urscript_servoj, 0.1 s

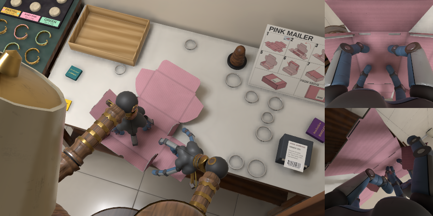R joints 6 -10 5 87 49 -75 -97, 499 -125 826, 25 68 -69, 18 67 72, 6, tips 0 34 122, 110 0 179, 0 60 179, -110 0 179. L joints -15 6 -7 82 1 -88 -131, 545 57 821, 0 0 -100, 89 46 0, 77, tips 0 48 179, 49 -2 179, 0 -49 179, -49 -1 179. Torso joints 623. Base. Camera 54 -245 2301, 39 13 -91, 30 -95 -1
servoj([0.0987, -0.1761, 0.0891, 1.5251, 0.8488, -1.3031, -1.6844]) # right
rq_move(248) # right
set_thumb([0.000, 0.034, 0.122]) # right
set_index([0.110, 0.000, 0.179]) # right
set_middle([0.000, 0.060, 0.179]) # right
set_ring([-0.110, 0.000, 0.179]) # right
servoj([-0.2700, 0.1070, -0.1177, 1.4279, 0.0147, -1.5352, -2.2790]) # left
rq_move(154) # left
set_thumb([0.000, 0.048, 0.179]) # left
set_index([0.049, -0.002, 0.179]) # left
set_middle([0.000, -0.049, 0.179]) # left
set_ring([-0.049, -0.001, 0.179]) # left
set_torso([0.623])
set_base([0.000, 0.000, 0.0000])

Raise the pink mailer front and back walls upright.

servoj([0.0843, -0.1646, 0.0628, 1.4888, 0.8477, -1.2541, -1.6748]) # right
rq_move(247) # right
set_thumb([0.000, 0.034, 0.121]) # right
set_index([0.110, 0.000, 0.178]) # right
servoj([-0.2717, 0.1007, -0.1187, 1.4111, 0.0103, -1.5052, -2.2691]) # left
rq_move(159) # left
set_thumb([0.000, 0.047, 0.179]) # left
set_index([0.052, -0.001, 0.181]) # left
set_middle([-0.004, -0.046, 0.179]) # left
set_ring([-0.050, -0.002, 0.179]) # left
set_torso([0.622])
set_base([0.000, 0.000, -0.0003])
